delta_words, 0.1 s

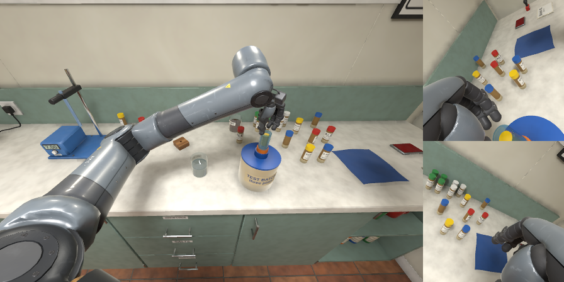R 461 168 240, 0 100 0, 36 0 93, 96, tips 17 -13 122, 29 106 123, 6 107 125, -18 107 121. L 180 291 433, 1 100 -1, -79 0 -61, 32, tips 17 -22 124, 26 -71 125, 6 -71 125, -13 -40 67. Head 21 39. Camera 544, 0 62 78, 100 0 0

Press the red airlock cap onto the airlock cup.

L left 1 up 7t500500500i500500500m500500500r500500500
